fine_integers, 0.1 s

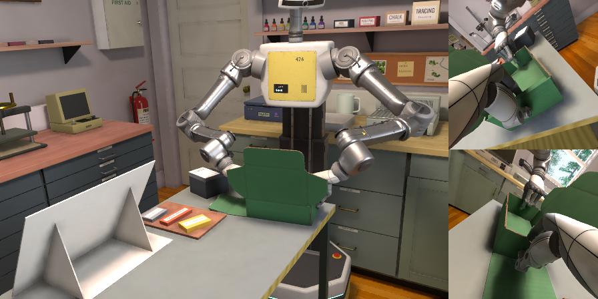R 581 -16 32, -1 29 -96, 26 93 28, 0, tips 19 45 122, 19 61 125, 7 49 67, -11 47 60. L 589 207 46, 2 -16 -99, -4 99 -16, 0, tips 16 -36 132, 19 -55 131, 7 -50 67, -11 -46 60. Base. Camera 1818 475 637, -86 -42 -30, -42 91 -5
58076,-1601,3208,-3934,-30315,-4484,0,1878,4509,12196,1939,6061,12470,698,4888,6749,-1090,4672,6016,58932,20729,4634,-705,31185,-2587,31,1629,-3571,13223,1868,-5469,13100,707,-4977,6698,-1113,-4639,6023,0,0,0

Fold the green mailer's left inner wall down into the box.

58150,-1524,2939,-3960,-30264,-4483,0,2074,5676,11681,2094,5041,12025,699,4885,6751,-1096,4714,6012,58938,20489,2692,-686,31269,-2753,0,2031,-7190,11428,2480,-2853,11530,705,-4823,6758,-1109,-4570,6028,5,-16,-6
